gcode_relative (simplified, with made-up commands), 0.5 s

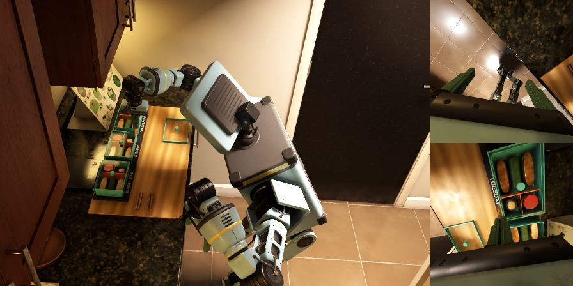R 513 -358 123, 1 5 -100, 98 -21 0, 2. L 343 318 208, 1 0 -100, 35 -94 0, 110. Base. Camera 518 1207 1446, -17 -72 -67, -98 18 6

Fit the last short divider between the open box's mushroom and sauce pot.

T1 G91 G1 X14.0 Y-139.4 Z-1.6 A1.1 B-0.3 C0.0 S0.0
